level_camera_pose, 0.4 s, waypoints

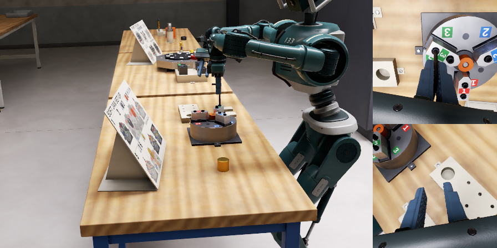R 65 493 2154, -26 77 -58, -91 1 42, 26. L 120 519 1944, 1 100 0, -14 0 -99, 6. Base. Camera 692, -1 32 95, 100 2 0
R516623789474577442409501542026 L530630736501600500486500401006 B500500500

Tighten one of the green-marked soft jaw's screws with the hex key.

R516623788474577442409501542026 L530630736500600500484500401000
